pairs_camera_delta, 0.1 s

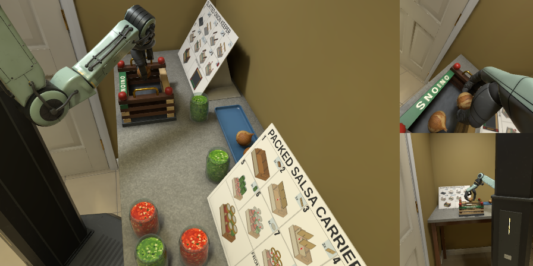R -208 -228 1059, 5 72 69, -26 -66 71, 43, tips 20 25 148, 31 86 150, 8 87 150, -14 52 68. Base. Camera 711, 2 -73 -68

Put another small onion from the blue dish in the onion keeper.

position x=+8 y=+1 z=-1 rotation rx=+0.0 ry=-3.9 rz=-7.6 grip=-15 thumb thumb_x=+1 thumb_y=+15 thumb_z=-3 index index_x=-1 index_y=-8 index_z=-1 middle middle_x=+0 middle_y=-7 middle_z=-2 ring ring_x=+0 ring_y=-1 ring_z=+0 | base forward=+0 left=+0 turn_left=+0.0
